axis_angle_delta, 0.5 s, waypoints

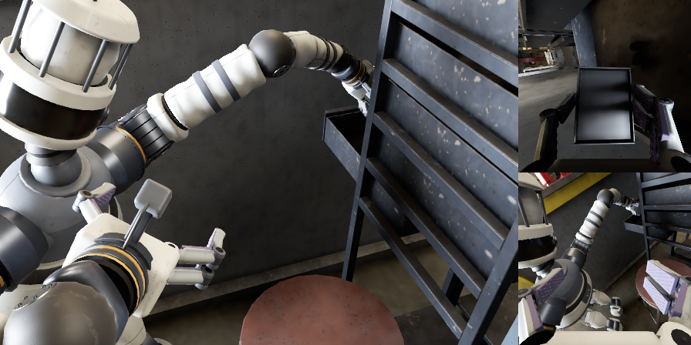R 323 -69 1134, -35 85 -41, 90 17 -41, 120. L 408 770 884, 53 55 -65, -53 -39 -75, 89. Camera 599 -360 1499, -36 70 -61, 89 45 -1

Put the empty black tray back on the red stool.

right position: 0.0 0.0 0.0; gripper: 12.0
left position: -7.2 -5.5 1.5; rotation: -0.53 -0.15 0.84 34.6; gripper: 7.9
